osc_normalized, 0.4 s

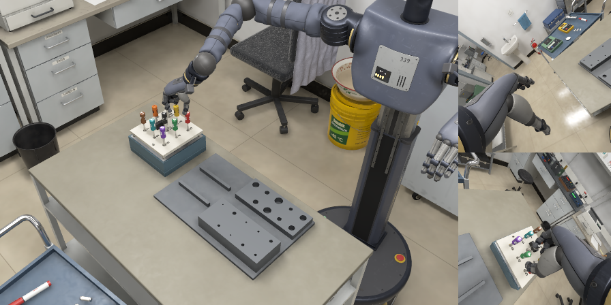R 471 -575 1093, -3 0 -100, 38 -92 -1, 22, tips 15 21 125, 15 73 126, 6 43 74, -10 40 66, -21 39 59. L 457 255 1341, 0 0 -100, -98 19 0, 96, tips 15 12 123, 21 -106 124, 4 -106 125, -13 -107 122, -28 -104 102. Base. Camera 1413 362 2143, -58 -44 -69, -60 80 0

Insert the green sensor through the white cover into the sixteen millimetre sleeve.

[0.100, 0.382, 0.126, 0.000, 0.000, 0.000, 0.33, 0.000, -0.007, 0.000, 0.000, 0.007, 0.000, 0.000, 0.000, 0.000, 0.000, 0.000, 0.000, 0.000, 0.000, 0.000, 0.000, 0.000, 0.000, 0.000, 0.000, 0.000, -1.00, 0.000, 0.000, 0.000, 0.000, 0.000, 0.000, 0.000, 0.000, 0.000, 0.000, 0.000, 0.000, 0.000, 0.000, 0.000, 0.000, 0.000, 0.000]
